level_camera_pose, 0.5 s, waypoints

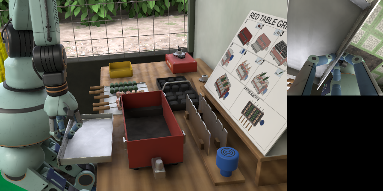R -260 457 714, 1 100 1, -100 1 -5, 2, tips 0 -6 143, 8 9 144, -3 9 146. Base. Camera 507, -2 42 91, 100 5 0
R435614429501600501400501495002t500500500i500500500m500500500 B500500500

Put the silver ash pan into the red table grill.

R443618431506600501400506500051t500532473i466472457m535465444
